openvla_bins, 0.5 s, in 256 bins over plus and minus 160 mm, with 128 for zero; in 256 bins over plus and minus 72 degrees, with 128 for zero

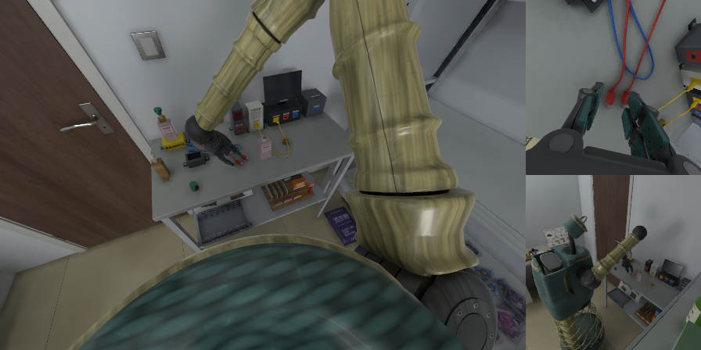R -136 -82 765, 27 28 92, 55 -83 9, 42. Base. Head -20 52. Camera 613, 0 -62 -79

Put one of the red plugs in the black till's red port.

126 135 145 128 126 125 32 128 128 128 128 128
